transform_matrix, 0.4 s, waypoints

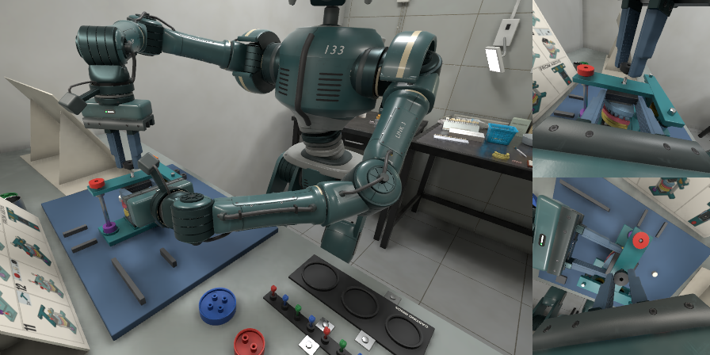R 520 -173 1019, 0 0 -100, 55 -83 0, 24. L 523 -145 966, -13 -98 -17, -99 13 -1, 51. Base. Camera 759 342 1249, -72 -52 -46, -60 80 3
right matrix: 0.834 0.552 -0.002 0.520 0.552 -0.834 -0.001 -0.173 -0.002 0.000 -1.000 1.019; gripper: 0.024
left matrix: -0.029 -0.991 -0.130 0.523 -0.173 0.133 -0.976 -0.145 0.985 -0.006 -0.175 0.966; gripper: 0.051
base: 0.000 0.000 0.000

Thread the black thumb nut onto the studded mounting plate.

right matrix: 0.834 0.552 -0.002 0.520 0.552 -0.834 -0.001 -0.174 -0.002 0.000 -1.000 1.016; gripper: 0.001
left matrix: -0.028 -0.991 -0.131 0.522 -0.173 0.134 -0.976 -0.145 0.985 -0.005 -0.175 0.965; gripper: 0.042
